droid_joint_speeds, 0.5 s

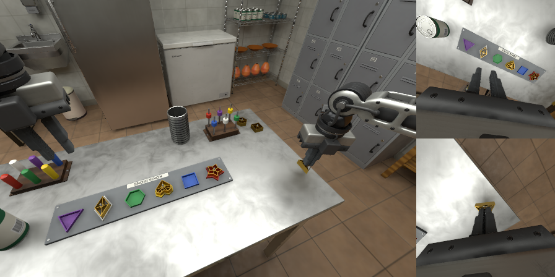R joints 81 56 -89 97 -96 85 -134, 460 -283 59, 0 0 -100, -8 -100 0, 3. L joints 131 73 -109 127 111 -99 90, 316 285 233, 0 0 -100, 59 -81 0, 20. Torso joints 255. Base. Head 3 43. Camera 123 4 451, 73 4 -68, 5 -100 0

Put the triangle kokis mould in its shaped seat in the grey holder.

[0.09, 0.01, 0.01, 0.02, 0.06, 0.08, 0.00, 1.00, 0.00, 0.00, 0.00, 0.00, 0.00, 0.00, 0.00, 0.82, 0.000, 0.000, 0.000, 0.000, 0.00, 0.00]
